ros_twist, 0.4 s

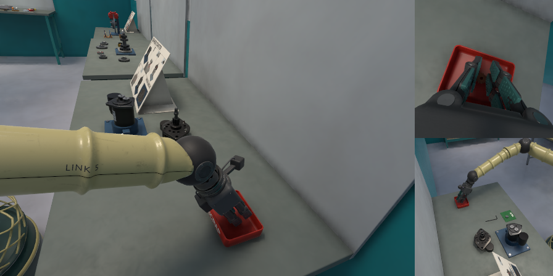R 883 -710 34, 56 -6 -83, -10 -99 0, 21. Base. Camera 608 -959 464, 47 70 -53, 86 -50 9

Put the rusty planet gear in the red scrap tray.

twist: {linear: {x: -0.003, y: 0.003, z: 0.000}, angular: {x: 0.01, y: 0.00, z: 0.00}}
gripper: {position: 0.036}
cmd_vel: {linear: {x: 0.000, y: 0.000}, angular: {z: 0.000}}
